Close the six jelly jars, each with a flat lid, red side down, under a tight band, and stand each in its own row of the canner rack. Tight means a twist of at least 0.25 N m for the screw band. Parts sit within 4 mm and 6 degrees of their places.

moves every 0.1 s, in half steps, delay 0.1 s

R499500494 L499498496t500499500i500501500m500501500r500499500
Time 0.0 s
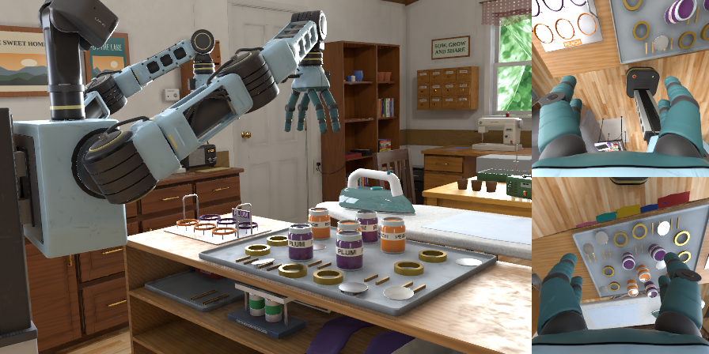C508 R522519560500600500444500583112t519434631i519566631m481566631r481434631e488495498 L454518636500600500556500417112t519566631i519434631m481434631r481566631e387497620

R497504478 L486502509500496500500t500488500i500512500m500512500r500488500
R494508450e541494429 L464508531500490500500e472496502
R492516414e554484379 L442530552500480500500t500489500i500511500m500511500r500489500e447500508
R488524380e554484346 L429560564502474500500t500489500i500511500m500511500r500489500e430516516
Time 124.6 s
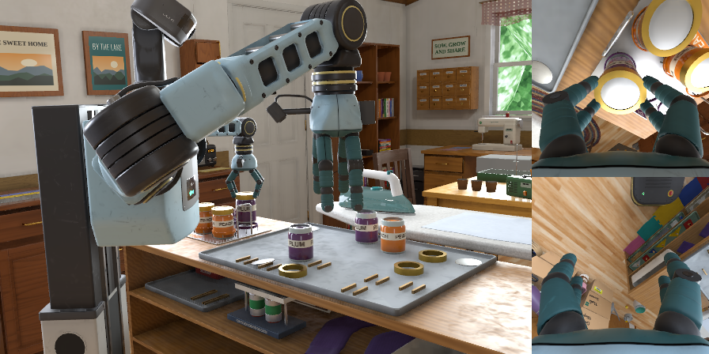C508 R520536434500600500501500600112t519434631i519566631m481566631r481434631e464513393 L476582700499600500401499514054t519536630i519465631m481464631r481536631e426522641

L497528497
L498526499
L498520499
hold
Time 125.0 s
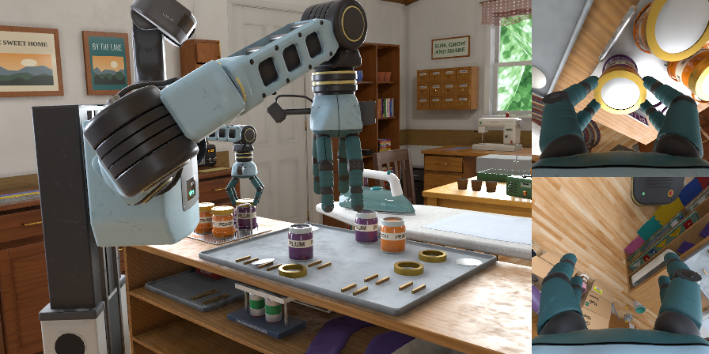C508 R520536434500600500501500600112t519434631i519566631m481566631r481434631e464513393 L476587699499600500401499514054t519536630i519465631m481464631r481536631e426523642

hold
hold
hold
L498500499t500479496i500533491m500533491r500467491
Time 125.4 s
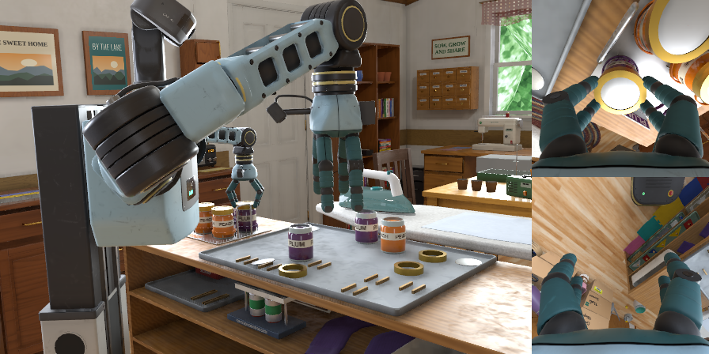C508 R520536434500600500501500600112t519434631i519566631m481566631r481434631e464513393 L476589699500600500401500514054t519536630i519465631m481464631r481536631e426523642

Lt500493499i500512498m500512498r500488498
Lt500501500i500499500m500499500r500501500
R498500499 Lt500503500i500497500m500497500r500503500
Lt500503500i500497500m500497500r500503500
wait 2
Li500499500r500501500
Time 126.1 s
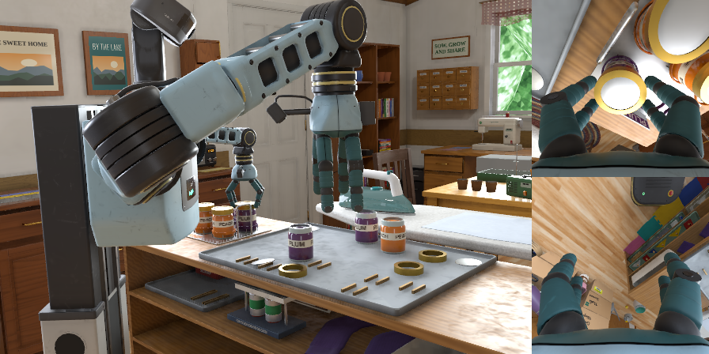C508 R520536434500600500501500600112t519434631i519566631m481566631r481434631e464513393 L476589699500600500401500514062t519539630i519461631m481460631r481539631e426523642

L498494499500498500500
L498472499500492500500t499501500i500499500
L505446495500482500500
L538430479500462500500
L579428461500446498500
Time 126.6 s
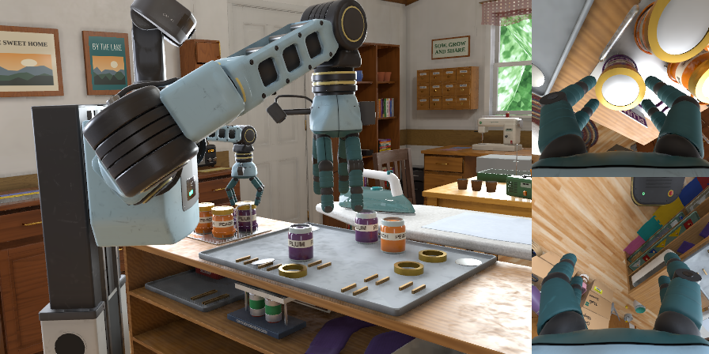C508 R520536434500600500501500600112t519434631i519566631m481566631r481434631e464513393 L476586699500600500401499510063t519540630i519460631m481460631r481540631e426522642

L618444444500434500500e550508513
L638464433500428500500
L650480428500426500500
L651490426500426498500
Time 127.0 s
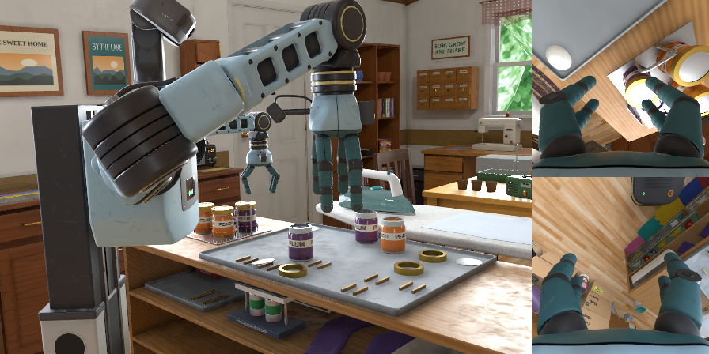C508 R520536434500600500501500600112t519434631i519566631m481566631r481434631e464513393 L492576692499600500403500477064t518540630i519460631m481460631r481540631e433523643

L653496425500426498500
L653498423500426498500
L653498423500426498500
L649498426501428498500
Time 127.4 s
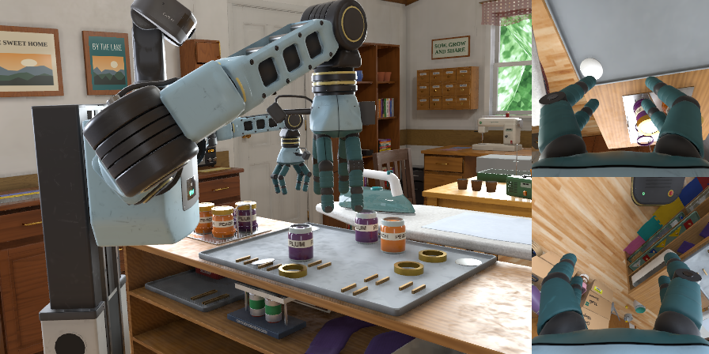C508 R520536434500600500501500600112t519434631i519566631m481566631r481434631e464513393 L517575680499600500421499439064t518540630i519460631m481460631r481540631e450526645

L634498434501434498500
L612498443501446498500
L571498463501464498500
hold
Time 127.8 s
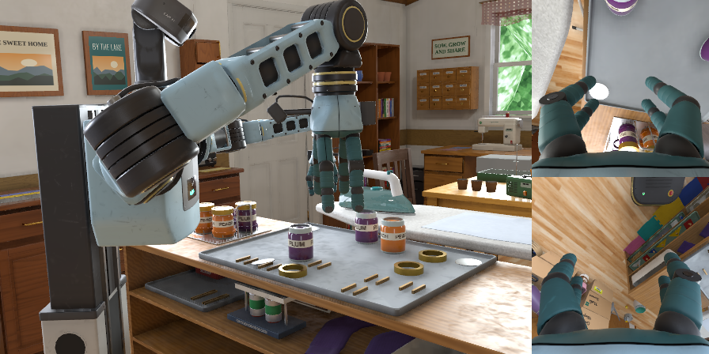C508 R520536434500600500501500600112t519434631i519566631m481566631r481434631e464513393 L540575669499600500450499413064t518540630i519460631m481460631r481540631e469529641

hold
hold
hold
hold
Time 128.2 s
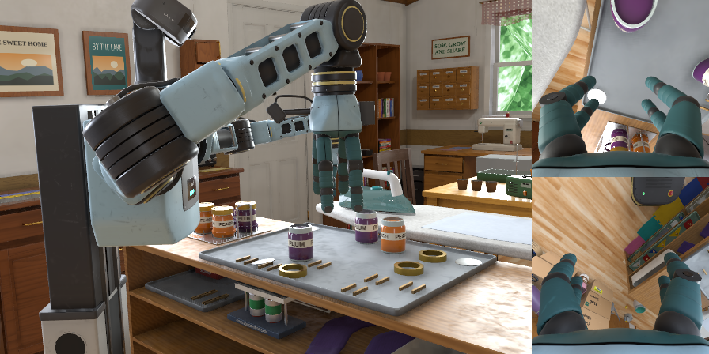C508 R520536434500600500501500600112t519434631i519566631m481566631r481434631e464513393 L545575666500600500457500410064t518540630i519460631m481460631r481540631e473529639

hold
hold
L500498498
hold
hold
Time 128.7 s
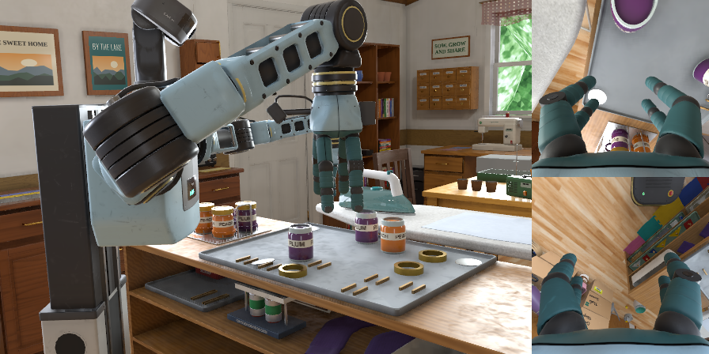C508 R520536434500600500501500600112t519434631i519566631m481566631r481434631e464513393 L545575666500600500457500410064t518540630i519460631m481460631r481540631e473529639

hold
B501500499
B507496492
B517490478
B530482462
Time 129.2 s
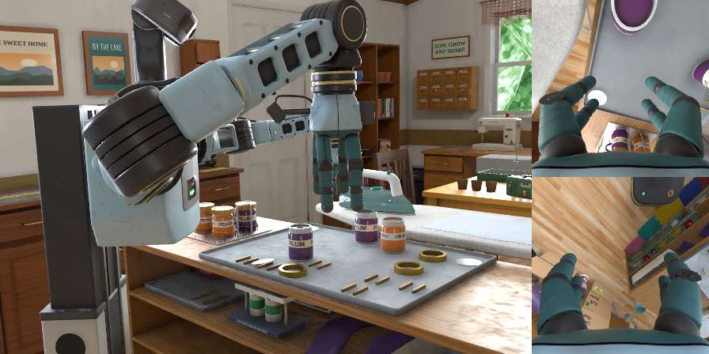C508 R520535434500600500501500600112t519434631i519566631m481566631r481434631e464513392 L546575665500600500456500410064t518540630i519460631m481460631r481540631e475529638

L507498488500500502500 B540476449
B548471440
L503498493 B551469435
B551469435
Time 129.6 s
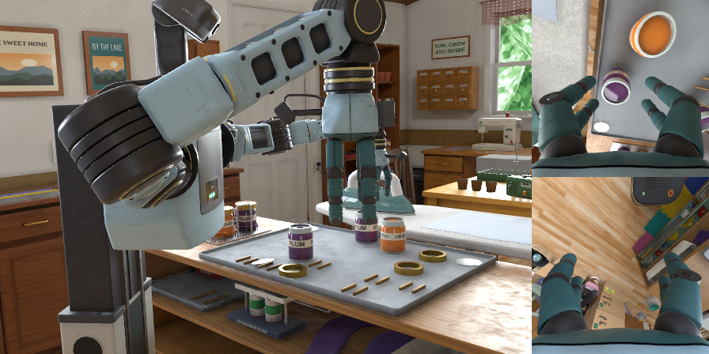C508 R523536412500600500515500599112t519434631i519566631m481566631r481434631e462513379 L580575638500600500445500417064t518540630i519460631m481460631r481540631e506529622

L492496502 B546472441
B539477450
B529483463
B517490479
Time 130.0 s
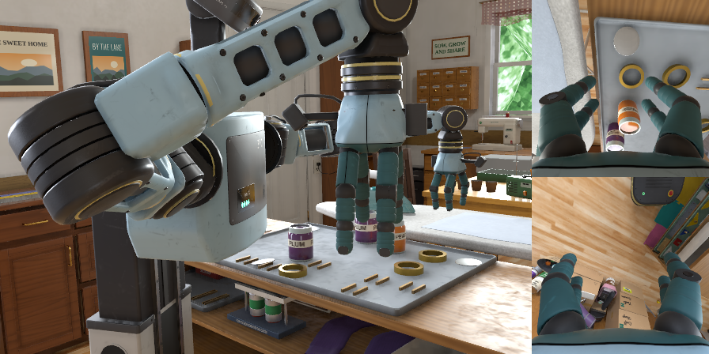C508 R523536385500600500531500595112t519434631i519566631m481566631r481434631e457513364 L618575598499600500431500427064t518540630i519460631m481460631r481540631e541529595

hold
hold
hold
hold
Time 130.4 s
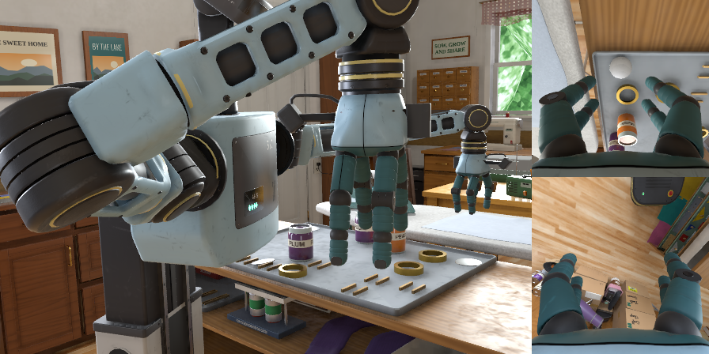C508 R522536379500600500534500594112t519434631i519566631m481566631r481434631e455513360 L624574589500600500429500430064t518540630i519460631m481460631r481540631e548529589

hold
hold
hold
hold
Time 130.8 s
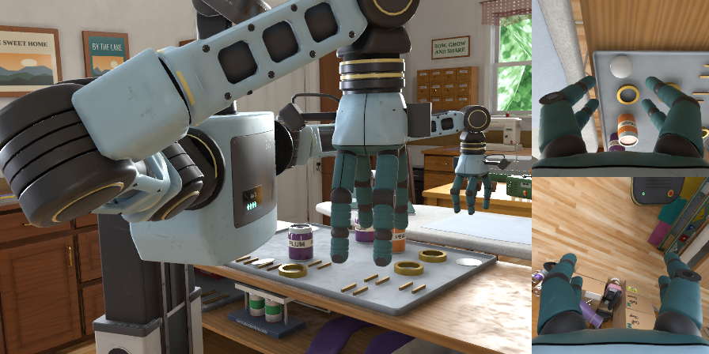C508 R523536380500600500534500594112t519434631i519566631m481566631r481434631e455513360 L624575589500600500429500430064t518540630i519460631m481460631r481540631e548529588

hold
hold
hold
L496524499t500495500i500505500m500505500r500495500
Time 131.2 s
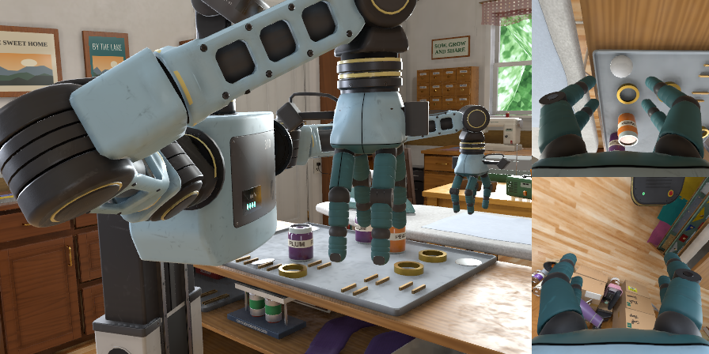C508 R522536380500600500534500594112t519434631i519566631m481566631r481434631e455513360 L624575590500600500429500430064t518540630i519460631m481460631r481540631e548529588

L492552500t500492500i500511499m500511499r500489499
L490584502t500495500i500504500m500504500r500496500
L491602504t500491500i500513499m500513499r500487499
L492614502t500501501i500498501m500498501r500502501
